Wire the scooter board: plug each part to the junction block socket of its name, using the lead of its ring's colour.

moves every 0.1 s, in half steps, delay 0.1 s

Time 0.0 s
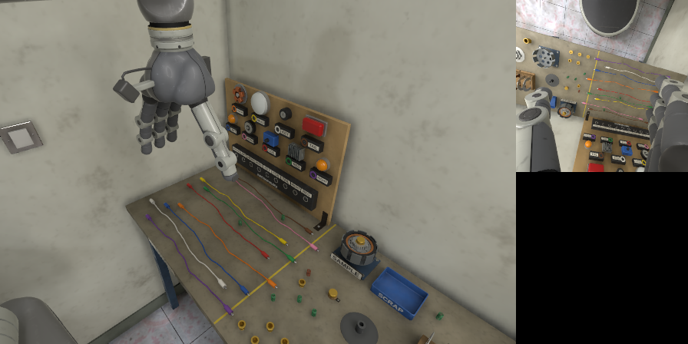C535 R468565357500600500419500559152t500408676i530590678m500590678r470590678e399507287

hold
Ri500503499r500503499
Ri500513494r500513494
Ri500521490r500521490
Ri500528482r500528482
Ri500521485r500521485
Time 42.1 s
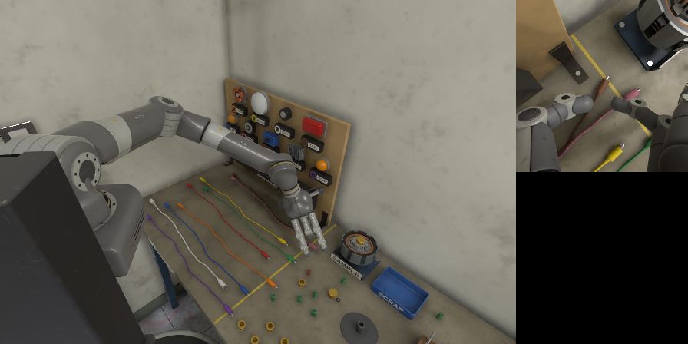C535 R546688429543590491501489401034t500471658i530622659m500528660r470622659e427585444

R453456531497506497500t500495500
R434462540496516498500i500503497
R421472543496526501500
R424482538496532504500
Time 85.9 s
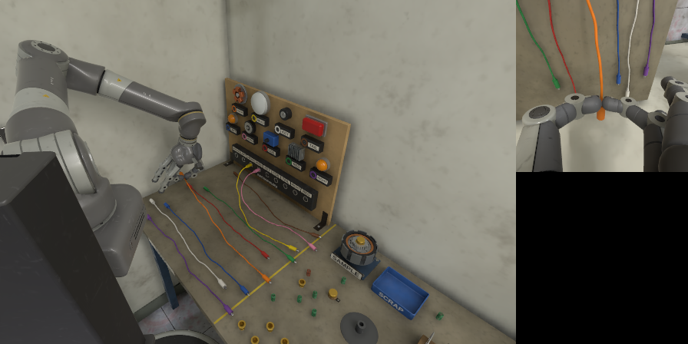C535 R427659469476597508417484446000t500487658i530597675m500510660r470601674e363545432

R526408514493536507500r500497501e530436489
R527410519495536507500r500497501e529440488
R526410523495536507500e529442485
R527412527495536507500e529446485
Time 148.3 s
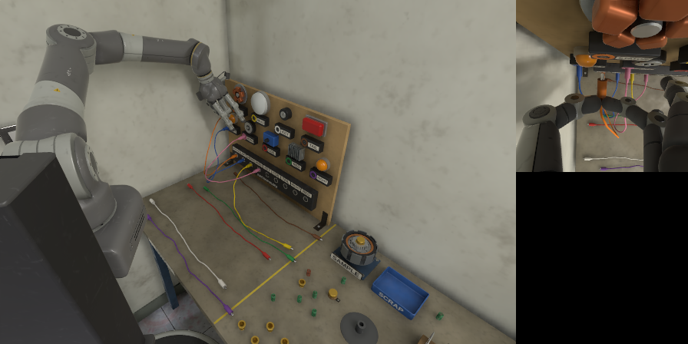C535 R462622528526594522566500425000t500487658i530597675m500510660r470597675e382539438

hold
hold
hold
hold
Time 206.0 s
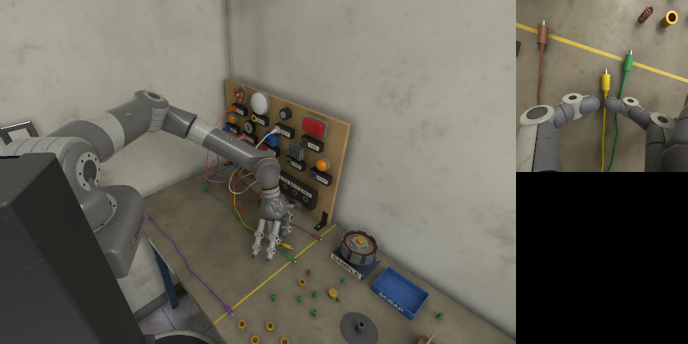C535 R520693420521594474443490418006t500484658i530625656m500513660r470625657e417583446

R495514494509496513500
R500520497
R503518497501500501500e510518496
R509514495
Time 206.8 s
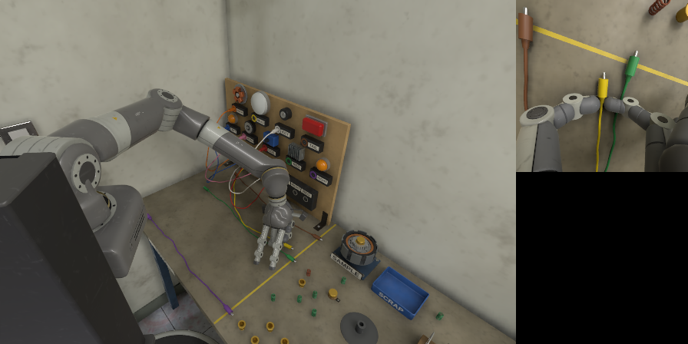C535 R521698417513597480446490416005t500485657i530625656m500513660r470625657e427582444

hold
Rt500503501m500496500
Rt500504501m500495500
hold
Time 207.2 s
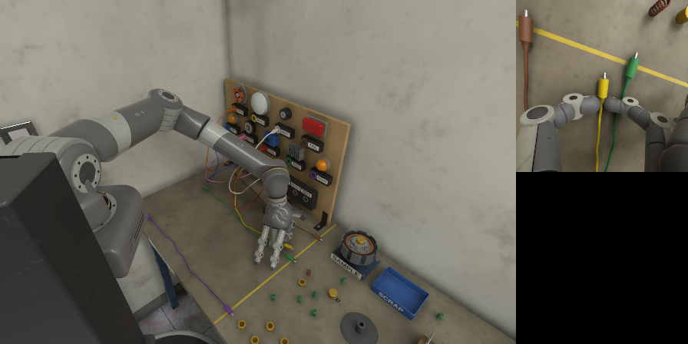C535 R522698417514597480446490416003t500486657i530625656m500512660r470625657e428582444

Rt500499500i500499501m500498498r500499501
Rt500503498i500494505m500492495r500496503
Rt500506497i500493506m500488493r500493506
Rt500507497i500493506r500493506
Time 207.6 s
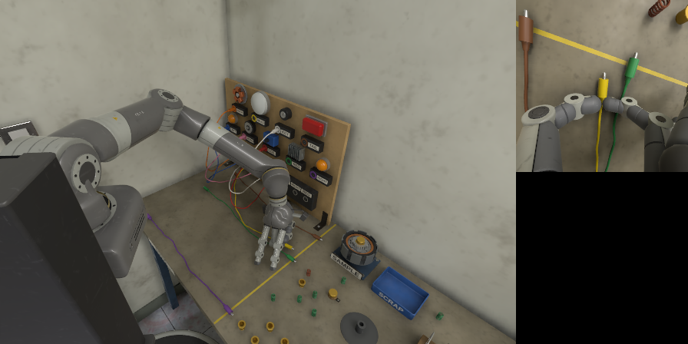C535 R522698417514597480446490417000t500487657i530621660m500510660r470621660e428582444

Rt500505498i500492506m500492496r500492506
Rt500504499i500492506m500493497r500492506
Rt500504498i500492506m500492496r500493505
Rt500502499i500492505m500495497r500494504
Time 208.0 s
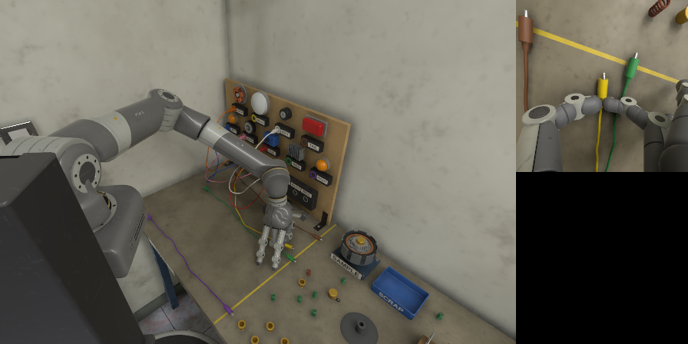C535 R522698417514597480446490417000t500487657i530613666m500510660r470613666e428582444

R497500497i500496502r500497502
R486494491i500499500r500498501
R471482485i500503498
R453466480
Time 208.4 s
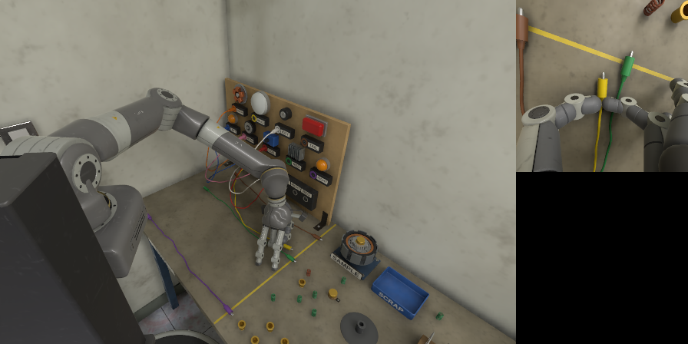C535 R520697416513597480446490417000t500487657i530608669m500510660r470610668e427581444

R436456479500498500500i500503498r500502499
R423448488500496500500
R416444499500492500500
R415444516500484500500e401452500
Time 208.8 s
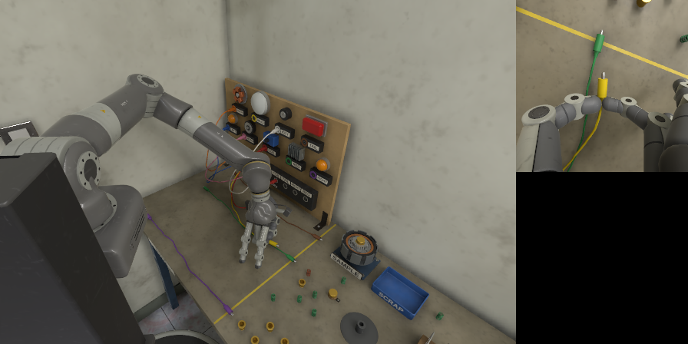C535 R503685413515597481449491415000t500487657i530611667m500510660r470612667e410568447

R419446529500476500500e397460492
R427452538499468499500
R434458543500464497500
R435460547501464499500
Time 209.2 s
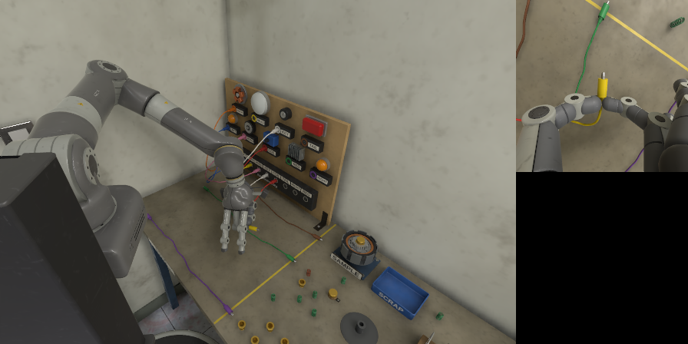C535 R488676419520597485466492406000t500487657i530612667m500510660r470612667e392562445

R435462550501464499500
R434462553502464496500
R433460557502466496500e411476456
R430460559503466497500e411476451
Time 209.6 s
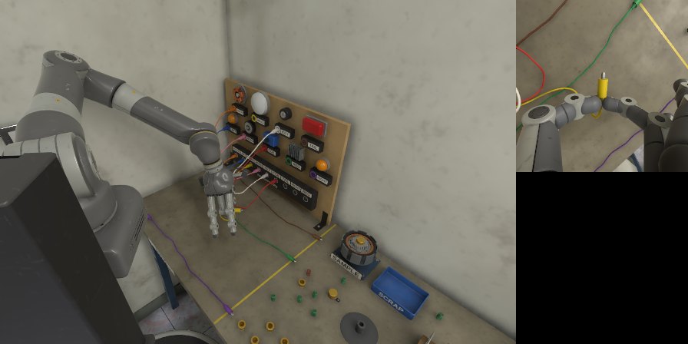C535 R471666432526596493496494400000t500487657i530612667m500510660r470612667e366553435

R431458564503466497500
R435456563500468497500
R441450563500470497500
R448444565503470497500
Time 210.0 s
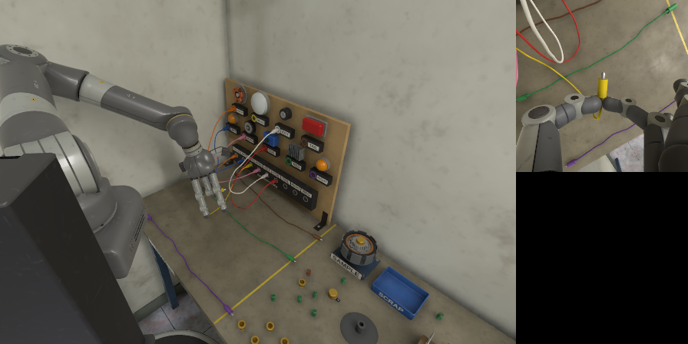C535 R456655446529596501521495402000t500487657i530612667m500510660r470612667e350547423

R458438567503468497500e464472460
R470432566503466497500e475476469
R482428567503466497500
R496426565503466497500
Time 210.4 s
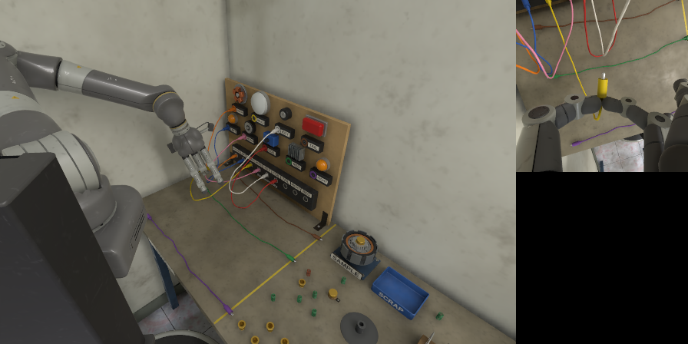C535 R449642459530595510543496410000t500487657i530612667m500510660r470612667e344542417

R509426564501466499500
R526430565501470499500
R541436565501478499500
R558448566501486499500
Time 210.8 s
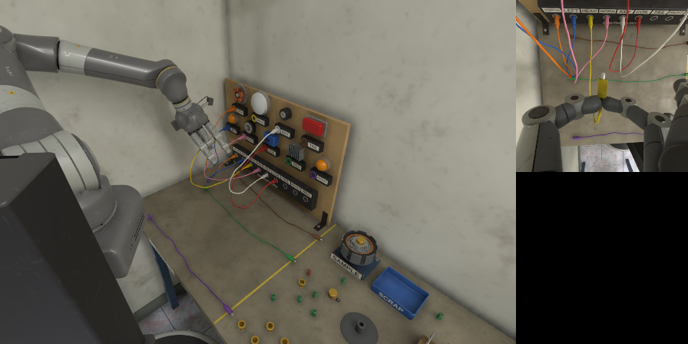C535 R452626474528594518563496422000t500487657i530612667m500510660r470612667e348534416

R567464566e562500546
R568486562e565512549
R564502558e565516547
R562508555e564518542
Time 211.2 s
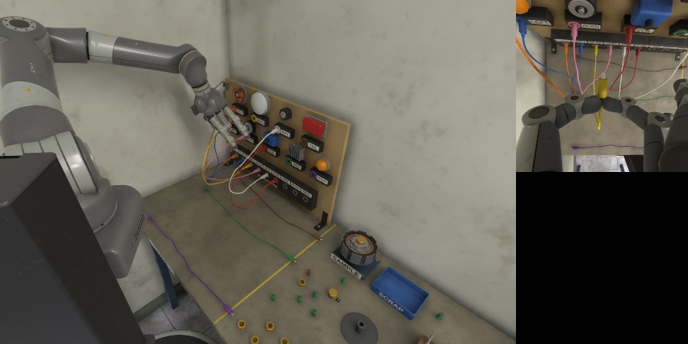C535 R467620488528594519566495425000t500487657i530612667m500510660r470612667e362534426

R561508550e563520538
R553508544e553518530
R543506537e545516524
R528504526
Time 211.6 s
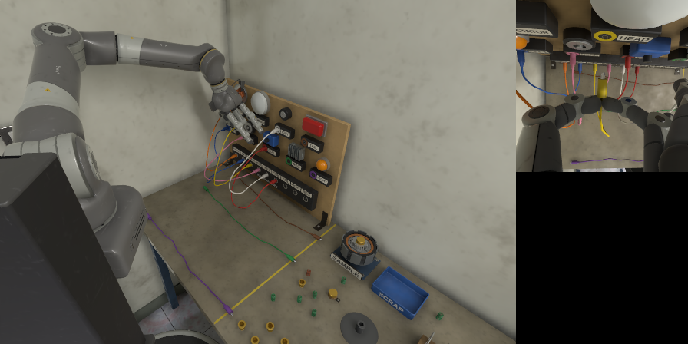C535 R479622499528594519566496425000t500487657i530612667m500510660r470612667e376538435

R519502518
R511500509
R504500502
hold
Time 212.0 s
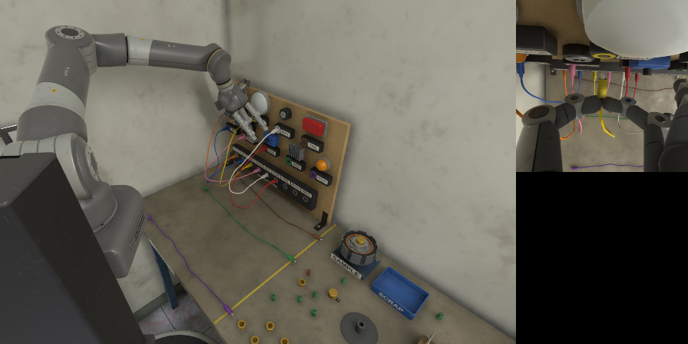C535 R483622502528594519566496425000t500487657i530612667m500510660r470612667e381540438

hold
hold
hold
R509494508500498500500
R516490515503498500500
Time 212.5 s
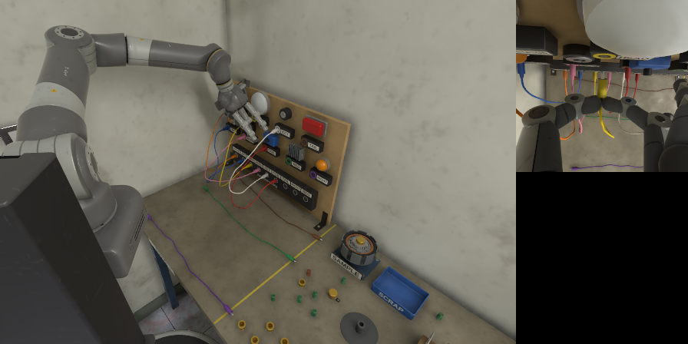C535 R483622502528594519566496425000t500487657i530612667m500510660r470612667e381540437

R518494514
R514498509500500500500
R508500509
R505500506
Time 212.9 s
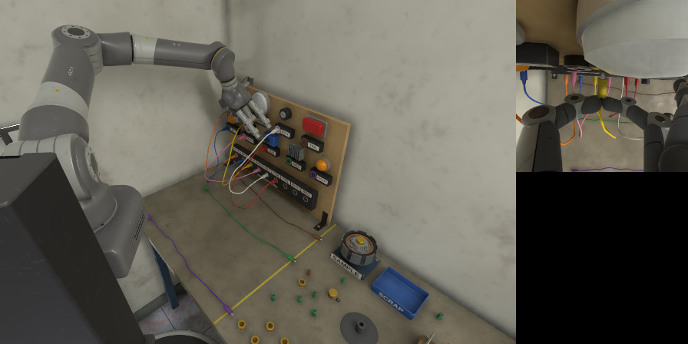C535 R486621505528594520567497425000t500487657i530612667m500510660r470612667e385540439

R505500503
Rt500503499
R503496503i500496503m500494497r500498501
R503492503t500504498i500494504m500493496r500497502
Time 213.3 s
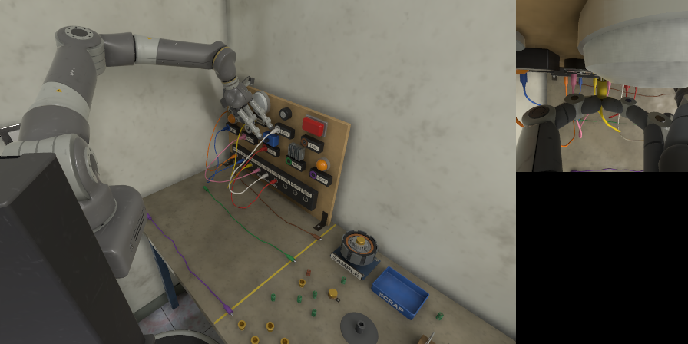C535 R487621506528594520567496425000t500487657i530612667m500510660r470612667e386540439

R504490502i500493504m500492496r500496502
R504490502t500505497i500494503r500495503
R507494505t500506497i500495503m500491495r500495503
R509498508i500496502m500490495r500494503
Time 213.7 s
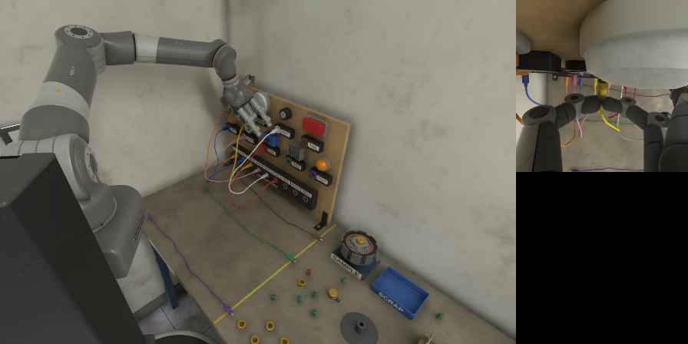C535 R487619506528594520567497425000t500487658i530604671m500510660r470607670e387539439

R512500508t500507496i500496503m500489494r500494503
R511500506i500495503m500490495r500494503
R510500505t500506497i500495503m500492496r500494503
R511498506t500506496m500491495r500494503
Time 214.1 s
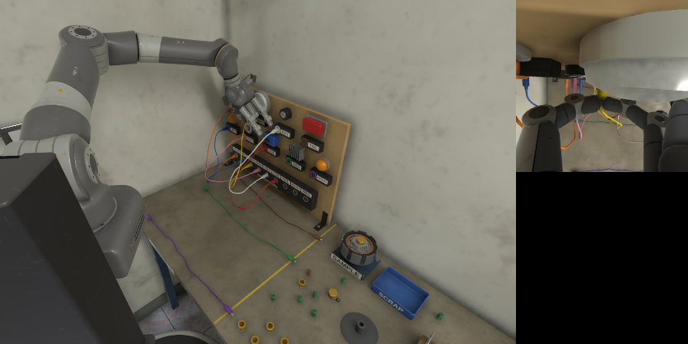C535 R489619508528594520567496426000t500486658i530600674m500510660r470601673e388540439

R515500508t500507496i500497501m500490494
R512502508m500489493
Ri500498500m500490494r500498501
Ri500499500m500489493
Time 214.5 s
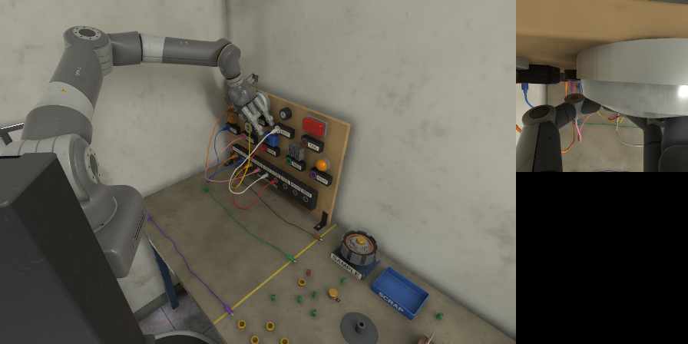C535 R491619509528594520567496426000t500487658i530596676m500510660r470596676e390540440

Rt500507495
hold
Rm500489494
R499502499
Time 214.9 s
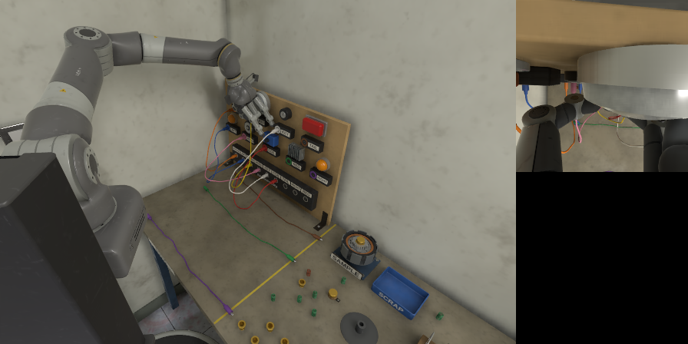C535 R491619509528594521566497425000t500487658i530595676m500510660r470595676e391540440

R495506497
R486504491t500506496m500491495
R480502483t500504498i500499501m500494497r500499500
R477498480t500503498i500501500m500495497r500501500
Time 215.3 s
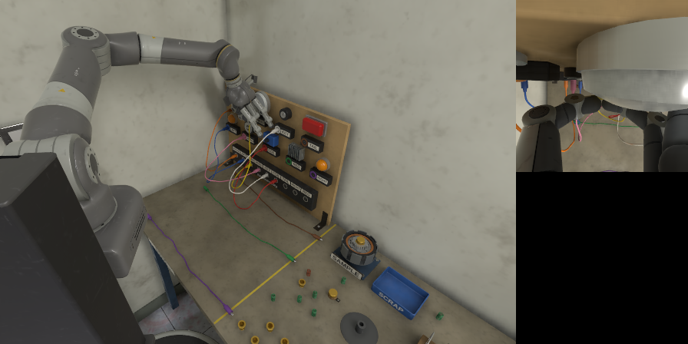C535 R489620508528594521566497425000t500487658i530595676m500510660r470595676e389540440

R478498482r500502499
R486500491i500502499
R496502496i500502499r500502499
hold
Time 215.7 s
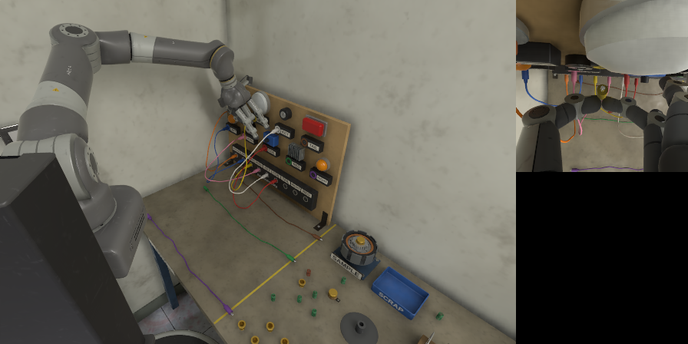C535 R485620505528594521567497425000t500487658i530596676m500510660r470596676e384539438

hold
hold
hold
R487498488
R472498474
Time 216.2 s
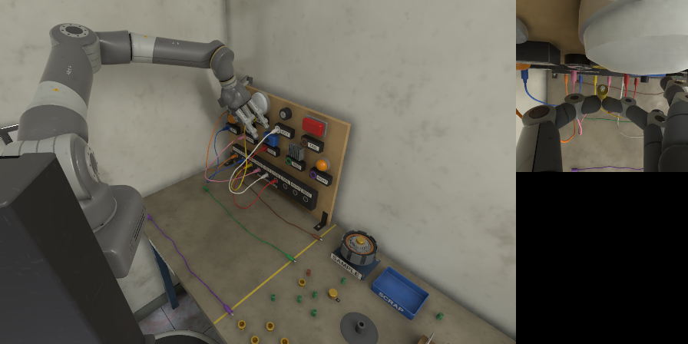C535 R485620504528594520567497425000t500487658i530597675m500510660r470597675e384539438

R456500456
R446502441500502500500e434486470
R441506430501504501500e427486463
R440512423501508501500t500504498m500494497e429486459
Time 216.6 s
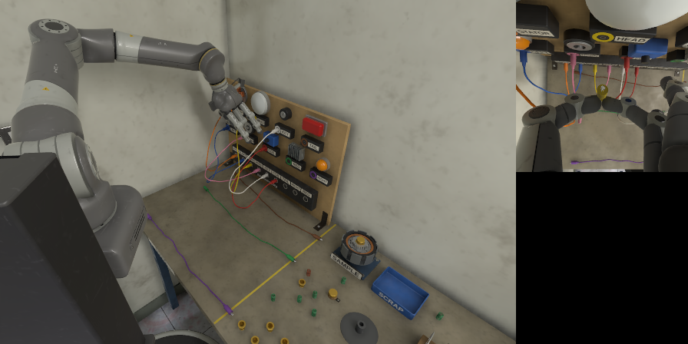C535 R477620495528594521566497425000t500487658i530597675m500510660r470597675e373536433

R447516422500518500500m500495497e433496460
R456518429499530501500i500499500m500494497r500499500e438506466
R467520441499536501500t500505497m500493496
R476522452497536500500i500499501m500492495r500498501
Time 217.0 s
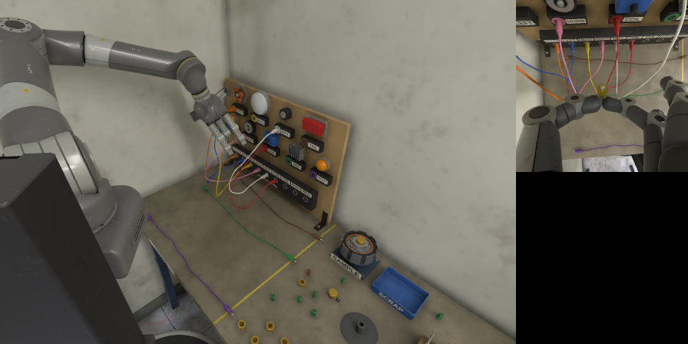C535 R464624477530594517553499415000t500487658i530596675m500510660r470597675e356535423

R480522456497536500500t500506496i500499501m500491494
R483522459497536500500t500507496m500489494
R485526459497536500500
R485528459497536500500t500508495
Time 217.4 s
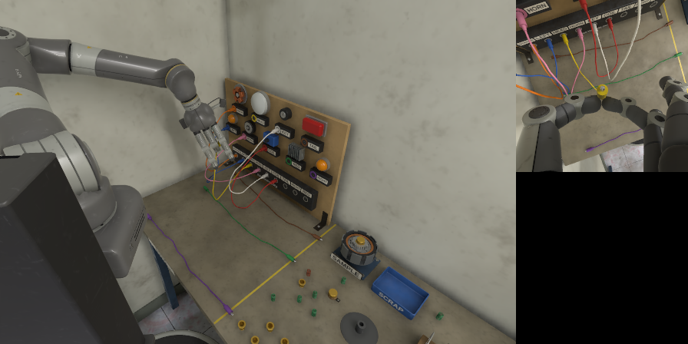C535 R460629467534594507527498404000t500487658i530595676m500510660r470595676e350539420

R487530458497536500500
R490532458497536500500
R493536458497536500500
R497538460497536500500e497530508
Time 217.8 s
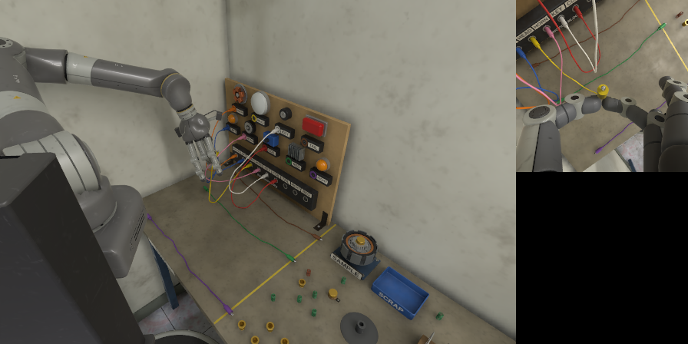C535 R458635459535594498503496400000t500487658i530595676m500510661r470595676e347543420

R500540460497536500500
R501542462496536501500
R505544463496536501500
R506544465496536501500
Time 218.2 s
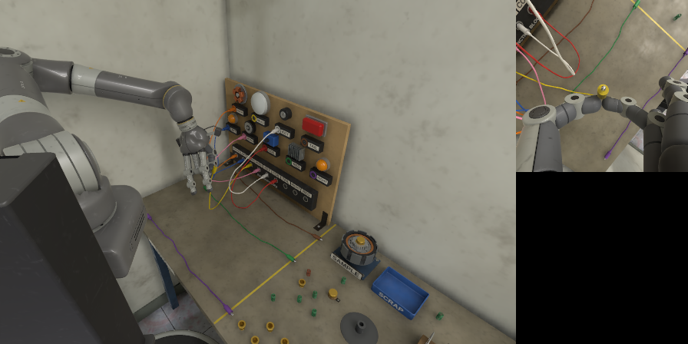C535 R457645448532593484471494404000t500487658i530595676m500510661r470595676e349550424

R508546466496536501500
R511546467494534500500
R513546470494534500500
R513546470497536500500
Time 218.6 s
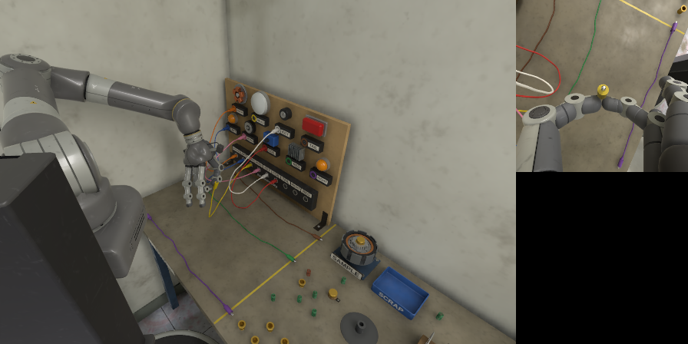C535 R459654441527593474449491414000t500487658i530595676m500510661r470595676e354554428

R513544470497536500500e541528528
R513544470496536501500e541530528
R515544471496536501500
R515546471496534501500
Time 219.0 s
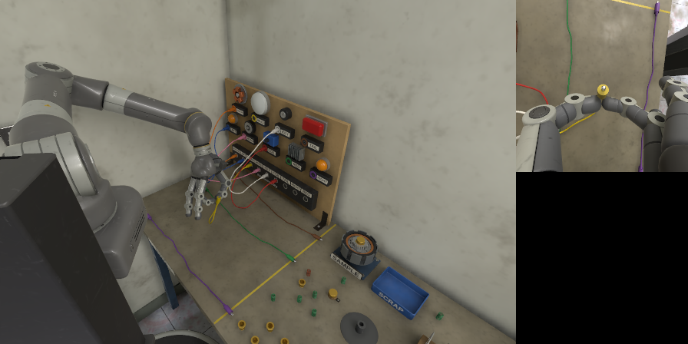C535 R462665434517592464425488435000t500487658i530595676m500510661r470595676e365562436

R516548470496534501500
R518550466497534500500
R525560456497532500500
R529568448497526500500
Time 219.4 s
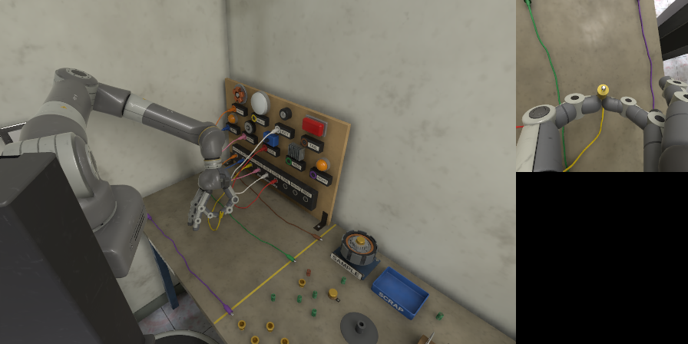C535 R465675427508591458412487454000t500487658i530595676m500510661r470595676e374566440

R532570440497516500500e553556515
R534566438e542558508
R529552439e532550503
R523536450e523534501
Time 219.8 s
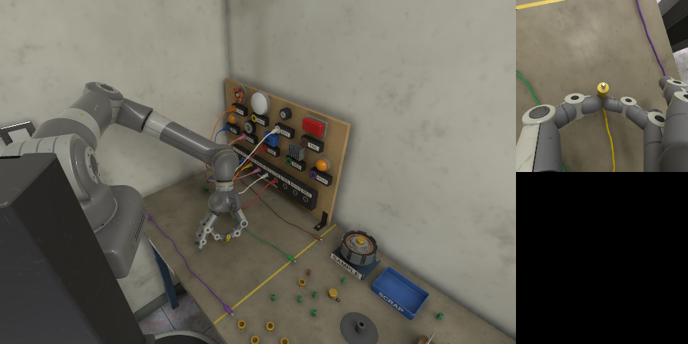C535 R473692413502590456407486467000t500487658i530595676m500510661r470595676e388580444

R512520471
R503506492t500506496i500499500m500490494r500499500
Rt500505497m500491495
hold
